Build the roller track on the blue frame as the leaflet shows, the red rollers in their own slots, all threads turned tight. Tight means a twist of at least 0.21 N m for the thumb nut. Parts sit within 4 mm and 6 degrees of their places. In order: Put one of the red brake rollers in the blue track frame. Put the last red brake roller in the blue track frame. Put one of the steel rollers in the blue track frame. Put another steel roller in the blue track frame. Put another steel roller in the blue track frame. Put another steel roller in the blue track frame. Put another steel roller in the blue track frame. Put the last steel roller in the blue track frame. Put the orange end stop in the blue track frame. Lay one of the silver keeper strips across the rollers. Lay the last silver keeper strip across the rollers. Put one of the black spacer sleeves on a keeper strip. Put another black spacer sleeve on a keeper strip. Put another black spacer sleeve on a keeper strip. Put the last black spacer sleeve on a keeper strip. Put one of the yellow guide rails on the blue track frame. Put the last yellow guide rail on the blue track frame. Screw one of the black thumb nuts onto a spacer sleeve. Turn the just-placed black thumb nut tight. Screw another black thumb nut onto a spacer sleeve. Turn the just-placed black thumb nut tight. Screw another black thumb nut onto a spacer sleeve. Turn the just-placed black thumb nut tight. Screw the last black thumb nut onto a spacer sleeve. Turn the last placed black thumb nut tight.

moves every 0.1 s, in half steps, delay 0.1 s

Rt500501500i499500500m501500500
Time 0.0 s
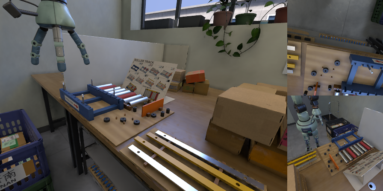C520 R441512350500600501452499588142t500418647i571541647m429541647e417398284

R505506504t500512500i490494500m510494500
R513516513
R526530525t500511499i491495499m509495499
R537544537t500507499i491495499m509495499
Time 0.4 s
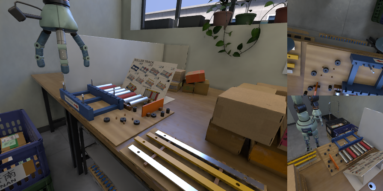C520 R444515353500600501452499588123t500430647i561535647m440535647e420400288

R545556543t500506500i490495500m510495500
R551562548t500505500i490494500m510494500
R551562548500500500500t500505500i489494500m511494500
R547556544t500507500i490494500m510494500
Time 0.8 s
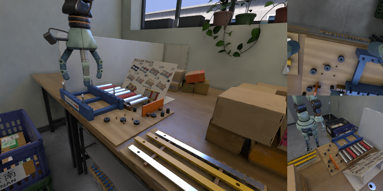C520 R455528363499600500452500588101t500438647i549528647m451528647e429407304

R536544536t500508500i490494500m510494500
R524530524t500509500i490494500m510494500
R513516513t500509500i490494500m510494500
Rt500509500i491495500m509495500
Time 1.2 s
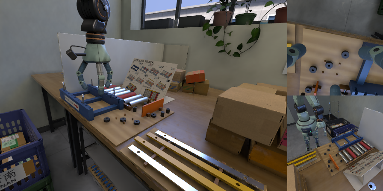C520 R461535369499600500452500588079t500446647i539522647m461522647e433412311

Rt500510500i496497500m504497500
Rt500512500i497498500m503498500
R500500500t500501500i498499500m502499500
R500500500498500499500t500507499i487493497m513493497 B501501501
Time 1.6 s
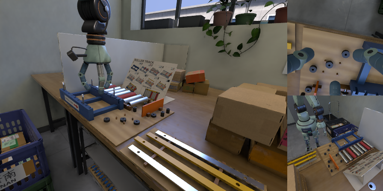C520 R461535369500600501452499588060t500459647i532518647m468518647e434413312

Rt500503499i496498499m504498499 B502504503
Rt500513498i488493496m512493496 B504508506
Rt500502500i506503501m494503501 B506513509
Rt500500501 B508518512
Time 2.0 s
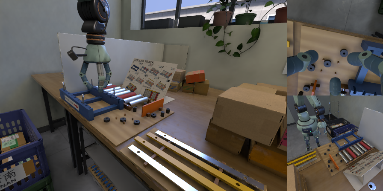C520 R459535373500600500450500587041t500467645i523513644m477513644e433413316

B510522515
B512525518
B513528520
B514531522
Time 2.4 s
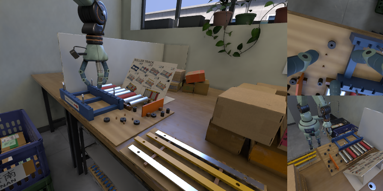C520 R453535387500600500446500584055t500464646i531518646m469518646e429413329

B515534523
B516536524
B517537526
B517538527
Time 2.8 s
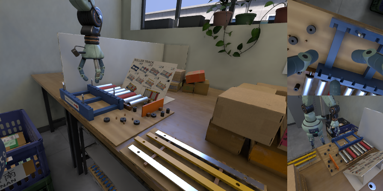C520 R442535407500600500440500580055t500464646i531518646m469518646e423413347

B517538527
B517537526
B517537526
B516536525
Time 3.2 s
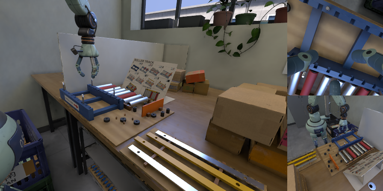C520 R430535428500600500433500575055t500464646i531518646m469518646e415413366

B515534523
B514531521
B513528520
B511525518
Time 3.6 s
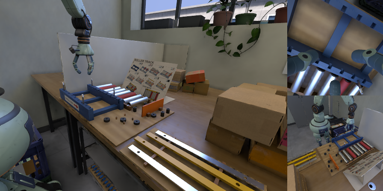C520 R417535444500600500429500570055t500464646i531518646m469518646e407413382

B510521515
B508517512
B506513509
B504508506
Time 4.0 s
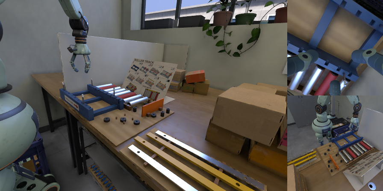C520 R410535453500600500426500567055t500464646i531518646m469518646e402413390

B502504503
hold
hold
hold
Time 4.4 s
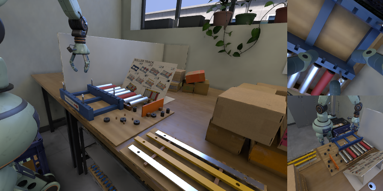C520 R409535454500600500426500567055t500464647i531518646m469518646e402413391

hold
R506504515
R512510530
R522516550
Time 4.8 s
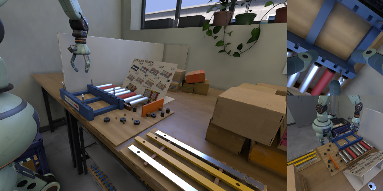C520 R410536457500600500426500567055t500464646i531518646m469518646e402415394

R531520567
R537524580
R539528586
R539528589
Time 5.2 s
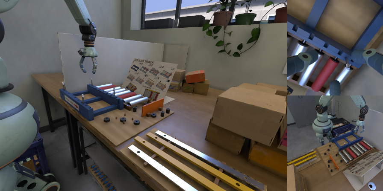C520 R417540471500600499426501567055t500464647i531518646m469518646e405422402

R539528589503502500500
R541530590
R539534589
R534546577
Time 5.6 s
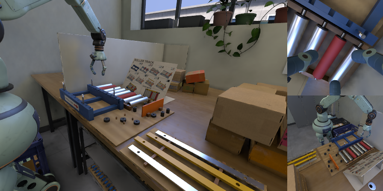C520 R426546490500600499426500567055t500464647i531518646m469518646e409439415

R526558561
R519568540
R511570521
R503558510
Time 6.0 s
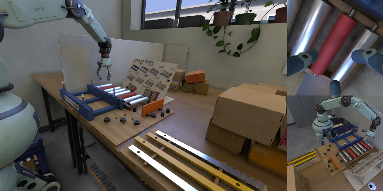C520 R431561502500600500426500567055t500464647i531518646m469518646e413462426

R500538503
R500520500
R500506500500500500500
hold
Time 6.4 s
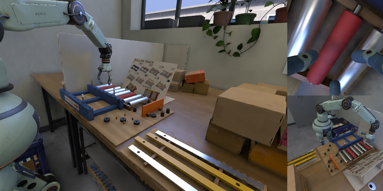C520 R431566503500600500426500567055t500464647i531518646m469518646e413466427

hold
R500514500
R502528501
R502538501
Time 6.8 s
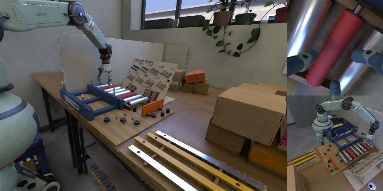C520 R431569503500600500426500567055t500464647i531518646m469518646e413468427

R502540501
R500536500
R500528500t500506500i496498500m504498500
R499516502t500501500i499500500m501500500
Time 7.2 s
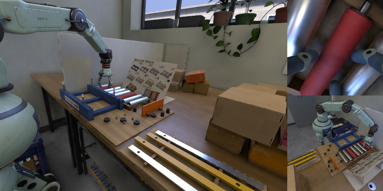C520 R431577503500600500426500567054t500465647i530517646m469517646e413473429

R498506503t500505498i493496498m507496498
Rt500510497i488493496m512493496
Rt500514496i484490494m516490494
Rt500514495i488492495m512492495
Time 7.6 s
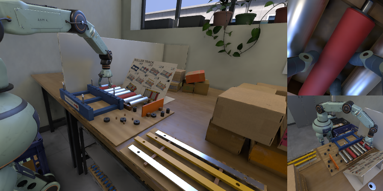C520 R431578503500600500426500567044t500466646i524515645m476515645e413474429

Rt500518494i491491496m510491496
Ri494491497m506491497
Rt500517495m506490497
R500496500t500516495i495490497m505490497
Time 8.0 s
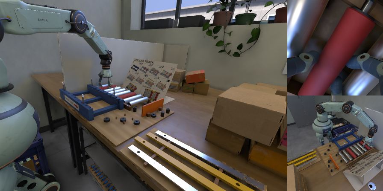C520 R431578503500600500426500567039t500466646i520515644m480515644e413474429

R500482500
R500464500i496489497m505489497
R498440499
R498418499i491492495m510492495
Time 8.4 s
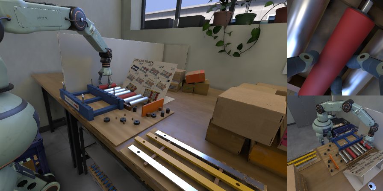C520 R431571503500600500426500567039t500466646i520514644m480514644e413469428

R499402494
R498404486
R493422457i492491496m506491496
R489446426
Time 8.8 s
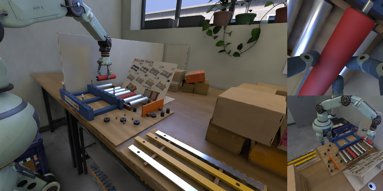C520 R430551499500600500426500567037t500467646i518515643m483515643e412452422

R489470407m507491496
R488490399
R486498398
R486498398
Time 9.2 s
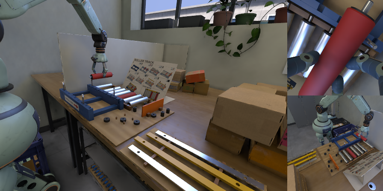C520 R427548478500600501426500567037t500467646i518515643m483515643e411433410

R487498396
R487498396
R486498398
R485500402
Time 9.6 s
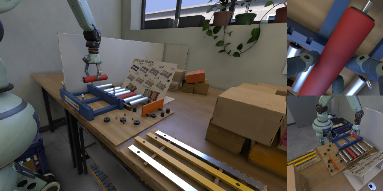C520 R424548455500600501426500568037t500467646i518515643m483515643e410421399

R488512415
R492528435
R497544462
R498554486
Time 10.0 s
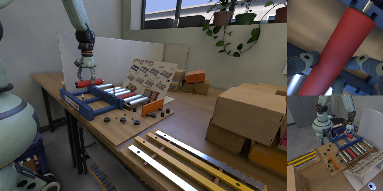C520 R422554441500600500426500568037t500467646i518515643m483515643e411418396

R498548496
R498534499
R500516500
hold
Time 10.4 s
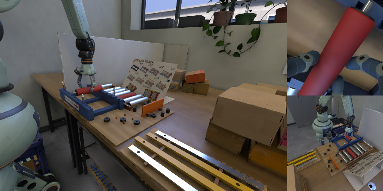C520 R422562440500600500426500568037t500467646i518515643m483515643e412423401

hold
R500498500
R500500500
R501506498496502505500
R504510498491502508500
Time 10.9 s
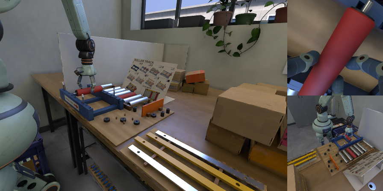C520 R422563440499600499427500568037t500467646i518515643m483515643e413424401

R506510502
R508508506
R505508504502500497500
R500510500507500495500
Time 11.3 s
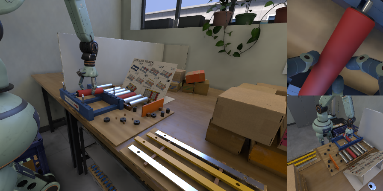C520 R424565441497600497427500568037t500467646i518515643m483515643e414426403

R497512498
R497514498502500497500
R498516499501500498500
R498516499t500512497i495494498m505494498
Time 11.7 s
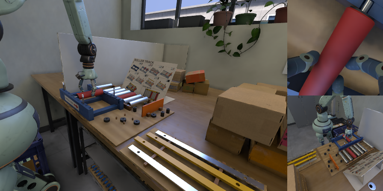C520 R423569440499600499427500568036t500467646i517515643m483515643e414428405

Rt500504499i498498499m501498499
Rt500499500i501500500m499500500
Rt500497500i503501500m497501500
hold
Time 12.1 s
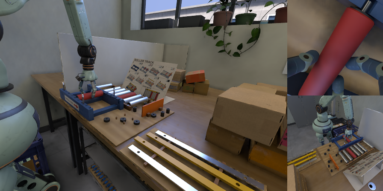C520 R423570440499600499427500568040t500464647i518516644m482516644e414428405

hold
hold
Rt500501500
Rt500503500
hold
